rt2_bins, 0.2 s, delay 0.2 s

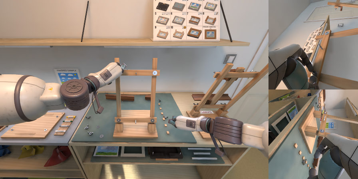R 676 -271 956, 77 -17 -61, 23 97 1, 20, tips 24 30 133, 25 86 135, 9 54 93. L 755 95 1238, 96 0 -26, -17 77 -62, 5, tips 25 -39 134, 27 -74 136, 9 -55 84. Base. Head 0 30. Camera 218 0 1440, 87 0 -50, 0 -100 0

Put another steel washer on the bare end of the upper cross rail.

0 128 128 128 128 128 128 213 128 128 128 128 128 128 128 128 128 113 128 132 128 128 128 236 128 130 128 128 126 128 128 128 129 128 128 128 128 128
